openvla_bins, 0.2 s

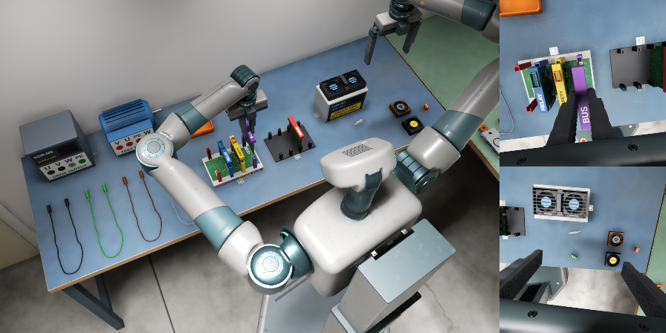R 446 -365 1502, 3 51 86, 94 -30 14, 128. L -6 -121 1575, 3 51 86, 92 -36 18, 17. Base. Camera 1478, -3 -51 -86

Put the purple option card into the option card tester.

128 128 128 128 128 128 255 129 129 130 129 130 127 0 128 128 128
